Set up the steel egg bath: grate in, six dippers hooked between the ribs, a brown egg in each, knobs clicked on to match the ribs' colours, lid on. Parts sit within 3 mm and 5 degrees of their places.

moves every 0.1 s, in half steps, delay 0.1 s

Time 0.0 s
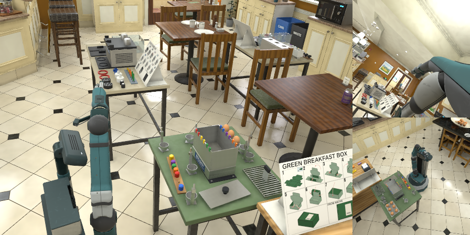C530 R423652541483554582501417555096t515488623i521606624m504606625e440732453

hold
R500496500
R500488500e500488500
R500478500e500476496
R500466500e500466494
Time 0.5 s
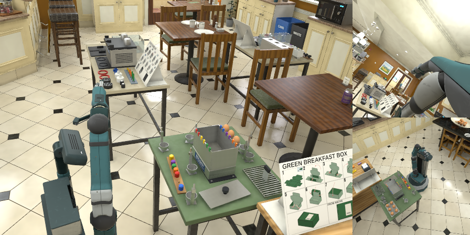C530 R423651541483554582501417555096t515488623i521606624m504606625e440732454

R500458500e500458502
R500448500e498454516
R500446500e497454522
R500452502e498456514
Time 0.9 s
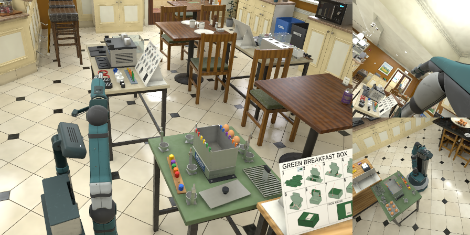C530 R423641541483554582501417555096t515488623i521606624m504606625e440723455

R500460500e500458498
R500460498e500458496
R500456500e500458500
R500454500e500456502
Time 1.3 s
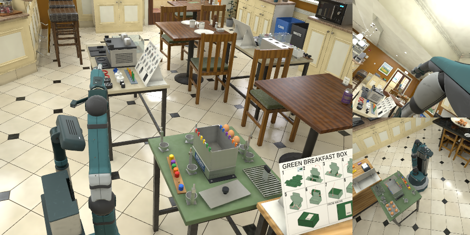C530 R423632541483554582501417555096t515488623i521606624m504606625e440714457

R500458500e500456496
R500458500e500458496
R500456500e500458500
R500456500e500456502
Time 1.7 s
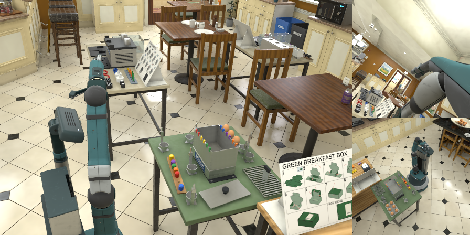C530 R423624541483554582501417555096t515488623i521606624m504606625e440705457

R500458500e500458498
R500458500e500458496
R500458500e500456496
R500456498e500456500
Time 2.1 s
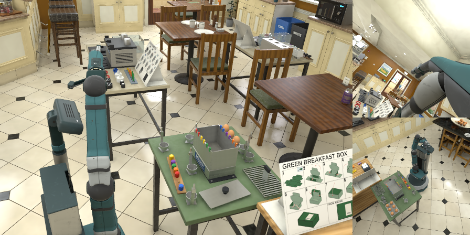C530 R423615541483554582501417555096t515488623i521606624m504606625e440696457

R500456500e500458500
R500458500e500458496
R500464500e502460486
R500472498e503464476
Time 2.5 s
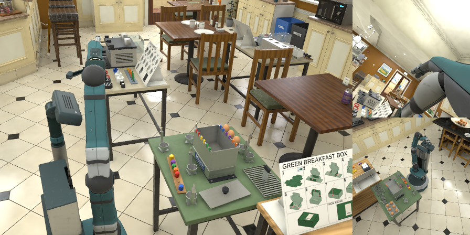C530 R423605541483554582501417555096t515488623i521606624m504606625e440687456

R500484500e502478482
hold
hold
hold
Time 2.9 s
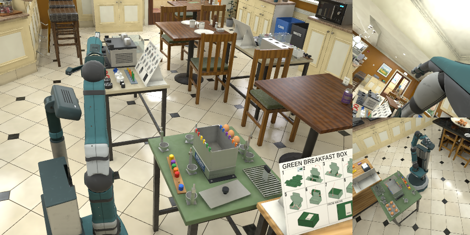C530 R423602541482554582501417555096t515488623i521606624m504606625e440682453

hold
hold
Rt504502501i500502499
Rt531521502i501510496m500507499
Rt555551491i503526485m500518496
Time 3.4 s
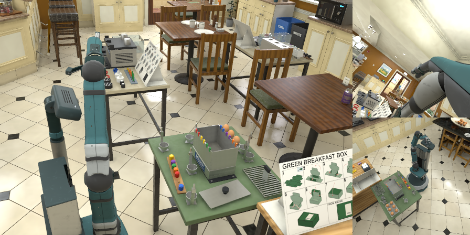C530 R423602541482554582501417555096t518489624i521606624m504607625e440682453

Rt554578471i505533477m500531489
Rt519588454i504527478m500537480
Rt489567461i503517483m500524485
Ri501508491m500511491
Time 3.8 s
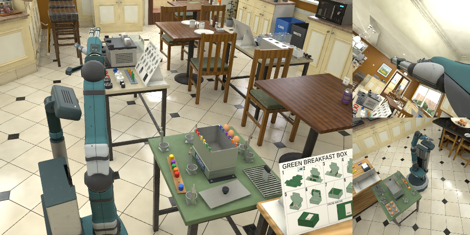C530 R423602541483554582501417555048t577578590i526637604m504645610e440682453

Ri501501499m501504495
Rt494504499i499485510m501495504
Rt500499502i498462513m501471514
Rt501497503i497452505m500447512
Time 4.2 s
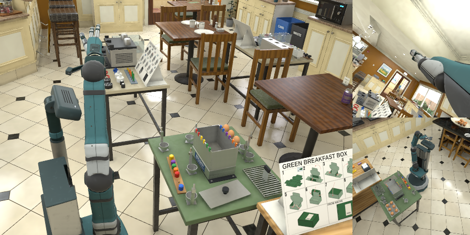C530 R423602541482554582501417555023t560601577i526631609m505647608e440682453

Rt505495503i498459493m500445499
Rt504496501
Ri500491495
Rt501499500m500496498
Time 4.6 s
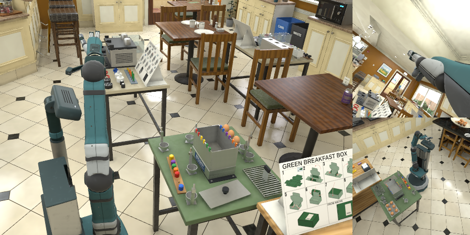C530 R423602541483554582501417555000t563597580i523583606m505588613e440682453

hold
R506508500496502500500i500494495m500493495
R516526498486506498500t499501500i500492495m500492494
R530546497476512497500t497501500i500492495m500491495
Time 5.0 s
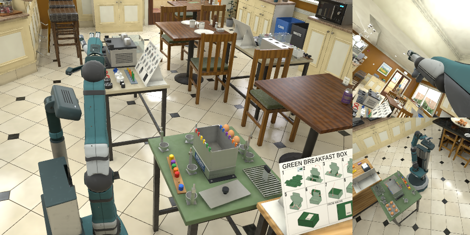C530 R424604541483556581501418557000t564596580i523577602m505581608e440682453

R544566499466518495500t496502500i499493496m500492496
R554578503460522495500t496502499i499492495m500491495
R562584507456526497500t502499500i500497499m500496499
R568584510458528499500
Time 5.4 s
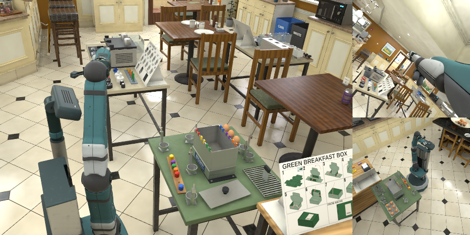C530 R434618541495574567507434574000t560598579i522567596m505570602e438682453

R574582514460528499500i500501502
R578576516464528501500
R585574522466528503500
R589570524470528505500
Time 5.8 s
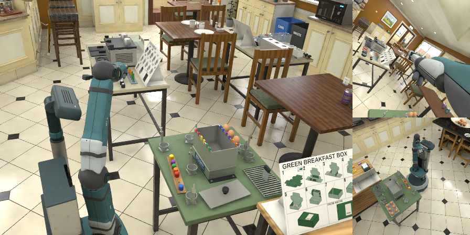C530 R449636543505590544524456587000t564596579i522568598m505570603e435682455

R591568524474528505500
R595566522478526505500
R596564520482526502500
R598564518486524502500t501500500
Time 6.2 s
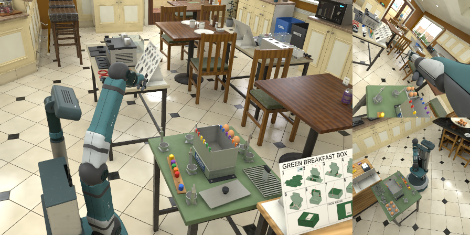C530 R467650547508596526542473587000t564596579i522568598m505570603e434681460

R598564514488524502500
R600564510488524504500
R600564506490522504500
R600564502492520502500
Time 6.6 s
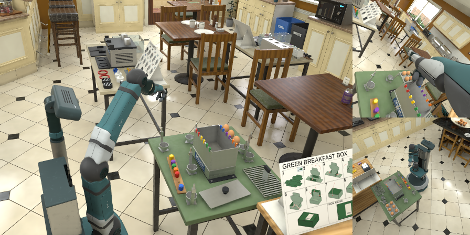C530 R486664550508598516557482580000t565596580i522568598m505570603e434681464

R598564496494520502500
R598566492494520502500
R598566486494520502500
R596566482496518500500
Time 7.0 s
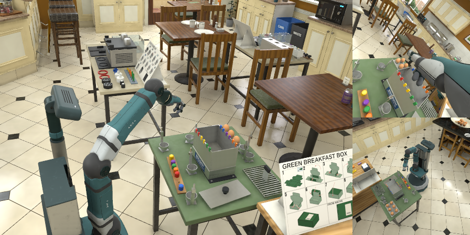C530 R505677550507599510568488572000t565596580i522568598m505570603e435681467

R590564478498518500500
R578558478498516500500
R562546479498512500500
R542530483498508498500
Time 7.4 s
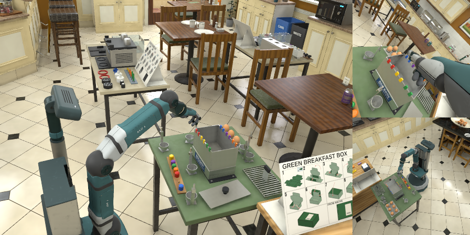C530 R521690546507600507576490564000t565596580i522568598m505570603e437680470

hold
R508504496
hold
hold
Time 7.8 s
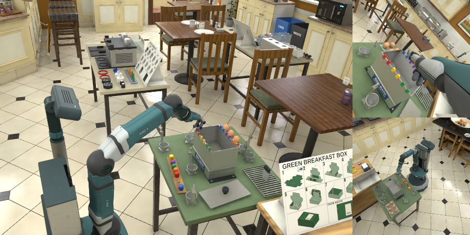C530 R525693545508600506578490562000t565596580i522568598m505570603e438680470

hold
Rt505494502
Rt502491505
Rt504490505
Rt513483506
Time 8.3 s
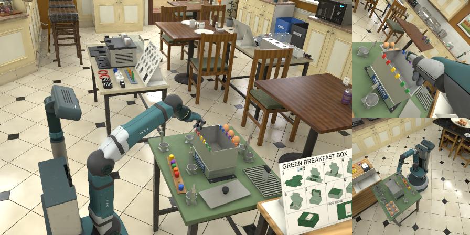C530 R525693545508599506578490562000t567590583i522568598m505570603e438680470

Rt517480505
Rt516479504
Rt513480503
Rt511479502
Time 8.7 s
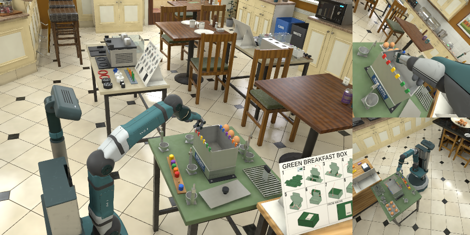C530 R525693545508599506578490562000t584568589i522568598m505570603e438680470

Rt510479501
Rt508481500
Rt507482498
Rt505484498
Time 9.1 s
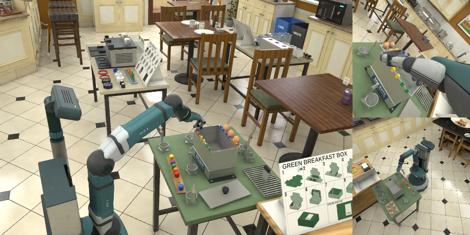C530 R525693545508599506578490562011t596543591i522568598m505570603e438680470

Rt504485498
Rt503485498
Rt502486498
Rt501487498
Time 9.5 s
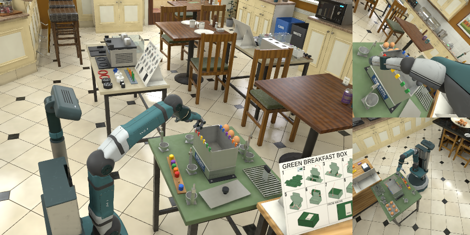C530 R525693545508599506578490562030t601524588i522568598m505570603e438680470

Rt500489499e496490496
Rt500492500e494484496
Rt499495501e492478494
Rt498497502e490470492
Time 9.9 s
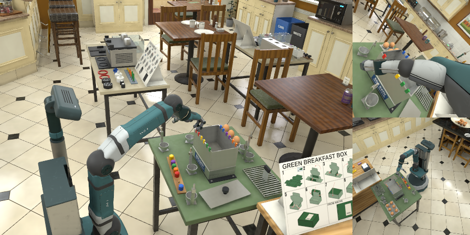C530 R525693545508599506578490562043t601511587i522568598m505570603e438680470

Re490470492
Rt498499502e490470492
Rt498499502e490470492
Rt498499502e490470492
Rt498499502e490470492
Rt498499502e490470492
Rt498499502e490470492
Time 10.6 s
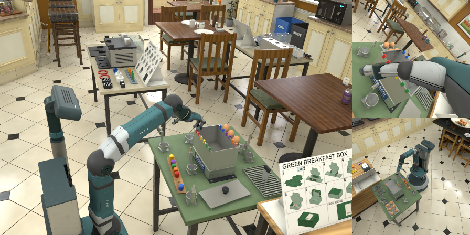C530 R525693545508599506578490562045t598509591i522568598m505570603e438680470

Rt497499502e490470492
Rt486495512e490470492
Rt481494515e490470492
Rt479494515e490470492
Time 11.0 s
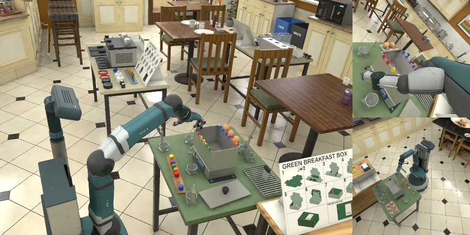C530 R525693545508599506578490562047t592507596i522568598m505570603e438680470

Rt478496512e490470492
Rt478493510e490470492
Rt476495509e490470492
Rt475499508e490470492
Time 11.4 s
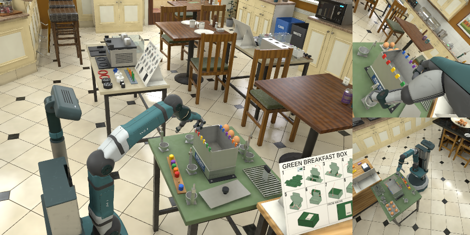C530 R525693545508599506578490562056t560498616i522568598m505570603e438680470

Rt477502506e490470492
Rt479502504e490470492
Rt480502502
Rt481502501
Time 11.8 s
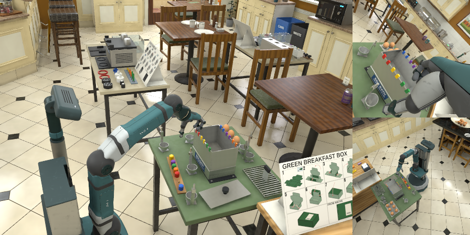C530 R525693545508599506578490562055t531498624i522568598m505570603e438680470

R500500500498500504500
R502500502492500510500
R504500502484500520500
R506500504477500531500
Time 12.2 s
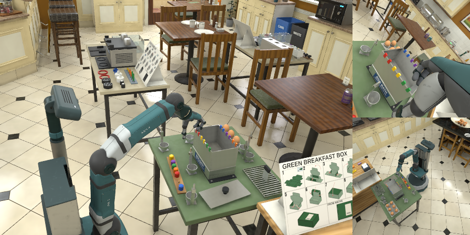C530 R525693545503600502578496562054t516500625i522568598m505570603e440680472

R506502504473500535500
R508502506471500537500
R504502504475500533500
R504504504481500526500
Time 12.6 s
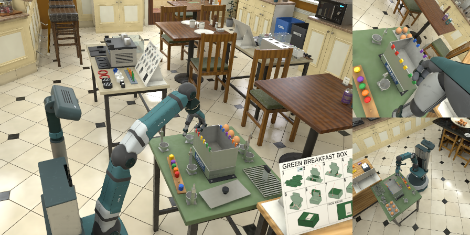C530 R525692545479596484575526560054t515500625i522568598m505570604e457684485

R502502500486500516500
R502500500
R500500500498500504500
hold
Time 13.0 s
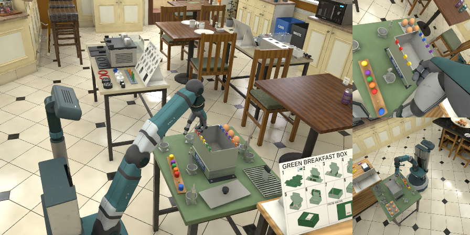C530 R526693545470592476572538558054t515500625i522568598m505570604e468690495

hold
R500500500500500500500
hold
Re494490494
hold
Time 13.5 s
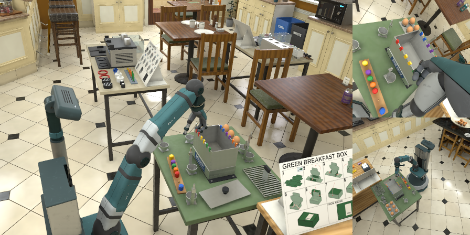C530 R526693545470592476572539557054t515500625i522568598m505570604e469690495

Re488482490
Re486478488
Re484474486
Re484474488
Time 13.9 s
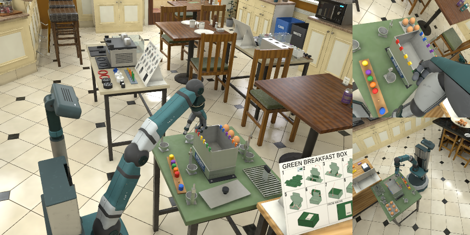C530 R526693545470592476572539557054t515500625i522568598m505570604e467687493

Re484472486
Re484470486
Re482468486
Re484466486
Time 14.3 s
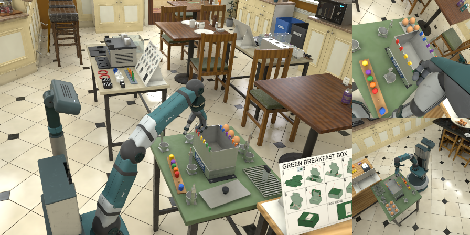C530 R525693545470592476572539557054t515500625i522568598m505570604e464681491

Re482464486
Re482462486
R500502500e484460486
Re484458486
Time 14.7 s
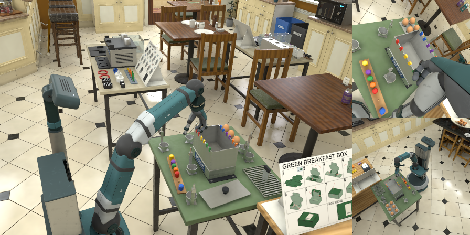C530 R526693545470592476572539557054t515500625i522568598m505570604e461674488

Re484458488
Re486456488
Re486456490
Re488454490
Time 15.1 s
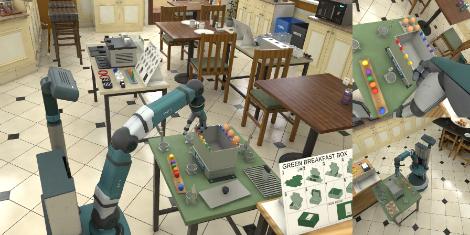C530 R525693545470592476572539557054t515500625i522568598m505570604e458665486

Re488454490
Re490454492
Re490454492
Re492454492
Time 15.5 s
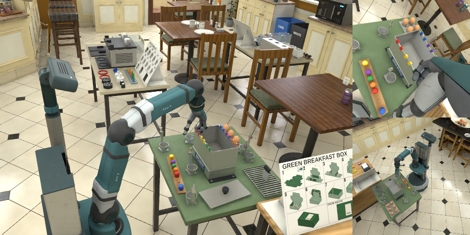C530 R525693545469592476572539557054t515500625i522568598m505570604e455655484

Re492454494
Re494454494
Re494454496
Re496454496
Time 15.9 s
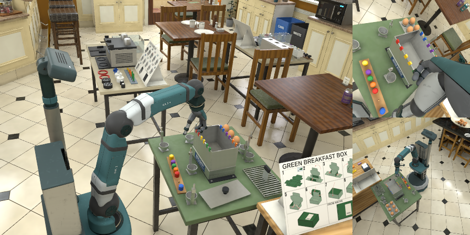C530 R525693545470592476572539557054t515500625i522568598m505570604e454646483

Re496454498
Re498454498
Re498456498
Re500458500
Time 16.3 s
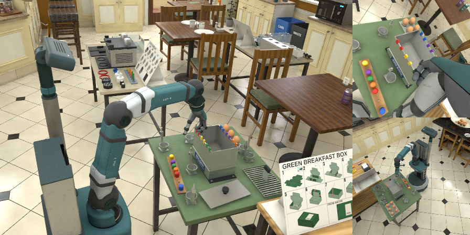C530 R525693545469592476572539557054t515500625i522568598m505570604e453636483

Re500458500
Re500458500
Re502458502
Re502458502
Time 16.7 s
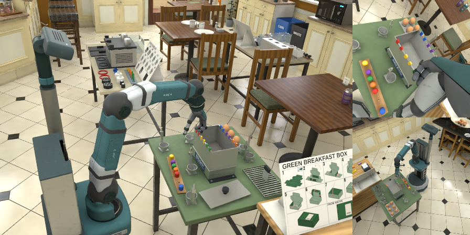C530 R525693545470592476572539557054t515500625i522568598m505570604e454627483

Re504458502
Re504458504
Re506458504
Re506458504
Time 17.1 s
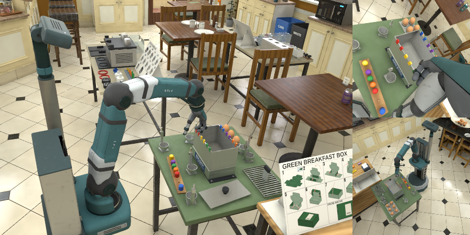C530 R525693545470592476572539557054t515500625i522568598m505570604e454618484

Re506458504
Re506460506
Re508460506
Re508460506
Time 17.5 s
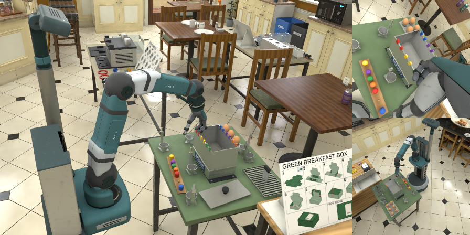C530 R525693545470592476572539557054t515500625i522568598m505570604e456610485

Re510460508
R500498500e510460508
Re510460508
Re512462508
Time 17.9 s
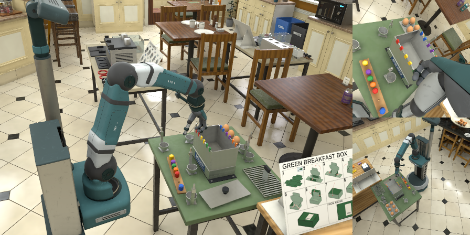C530 R525693545469592476572539557054t515500625i522568598m505570604e458602487

Re510468508
Re508472506
Re508476506
Re508478506
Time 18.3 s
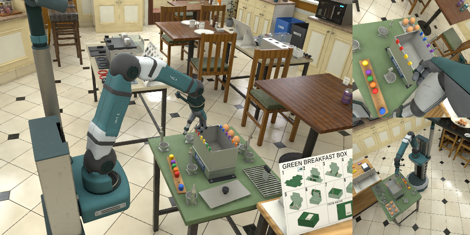C530 R525693545470592476572539557054t515500625i522568598m505570604e461595488

Re506480506
Re506482504
R500498498e506484504
Re506486504
